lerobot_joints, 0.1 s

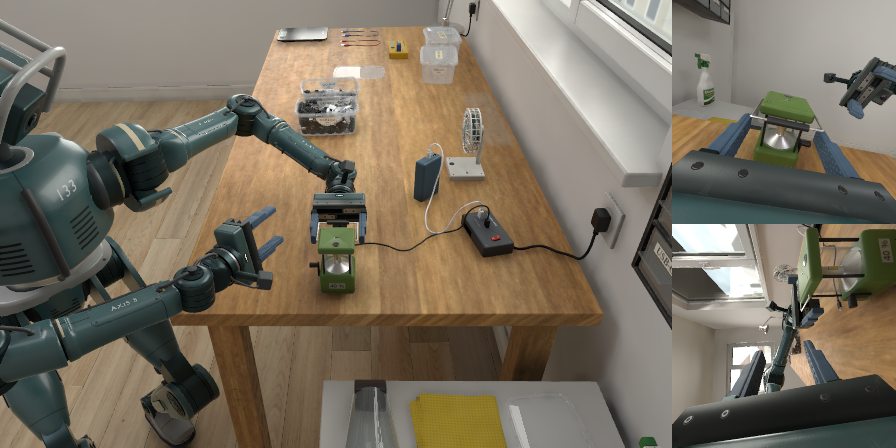R joints 87 -8 -94 75 0 23 -15, 355 327 154, -27 96 -6, 21 0 -98, 54. L joints 98 106 -115 96 5 56 -109, 407 447 91, 70 -72 -4, -72 -70 0, 86. Torso joints 183. Camera 1038 -123 761, -60 53 -60, 69 73 -3
{"right_j1.pos": 87.0, "right_j2.pos": -7.8, "right_j3.pos": -94.2, "right_j4.pos": 74.9, "right_j5.pos": -0.1, "right_j6.pos": 22.7, "right_j7.pos": -15.1, "right_grip.pos": 49, "left_j1.pos": 98.2, "left_j2.pos": 106.4, "left_j3.pos": -115.4, "left_j4.pos": 96.3, "left_j5.pos": 4.7, "left_j6.pos": 55.6, "left_j7.pos": -109.3, "left_grip.pos": 78, "t1.pos": 183.4}

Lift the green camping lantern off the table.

{"right_j1.pos": 87.0, "right_j2.pos": -7.8, "right_j3.pos": -94.2, "right_j4.pos": 74.9, "right_j5.pos": -0.1, "right_j6.pos": 22.7, "right_j7.pos": -15.1, "right_grip.pos": 49, "left_j1.pos": 98.6, "left_j2.pos": 103.6, "left_j3.pos": -116.6, "left_j4.pos": 97.8, "left_j5.pos": 6.6, "left_j6.pos": 51.6, "left_j7.pos": -110.9, "left_grip.pos": 78, "t1.pos": 183.4}
